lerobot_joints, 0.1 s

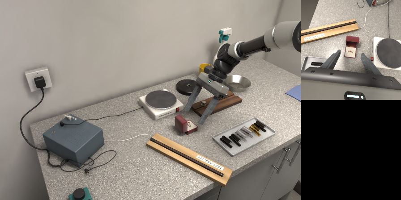R joints 33 49 22 82 14 61 -114, 571 -53 69, 0 50 -87, 100 0 0, 84. Torso joints 257. Camera -14 499 713, 70 -41 -59, -50 -87 1
{"j1.pos": 33.2, "j2.pos": 49.0, "j3.pos": 22.3, "j4.pos": 82.0, "j5.pos": 13.7, "j6.pos": 61.2, "j7.pos": -114.3, "grip.pos": 65, "t1.pos": 256.6}

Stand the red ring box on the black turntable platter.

{"j1.pos": 33.0, "j2.pos": 49.3, "j3.pos": 22.2, "j4.pos": 82.2, "j5.pos": 13.6, "j6.pos": 60.6, "j7.pos": -114.2, "grip.pos": 65, "t1.pos": 256.5}
